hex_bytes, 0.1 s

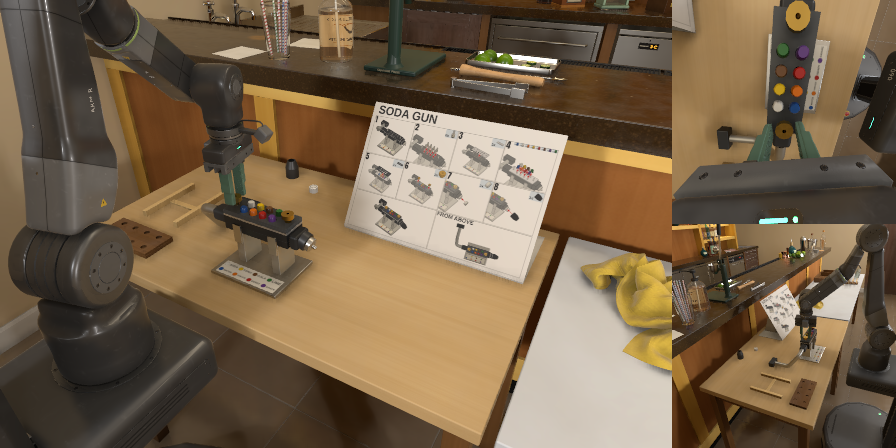R -216 482 877, 0 100 0, -34 0 -94, 32. Base. Camera 1416, -1 54 84, 100 2 0

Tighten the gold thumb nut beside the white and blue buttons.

8007FB806800807565B61800800800
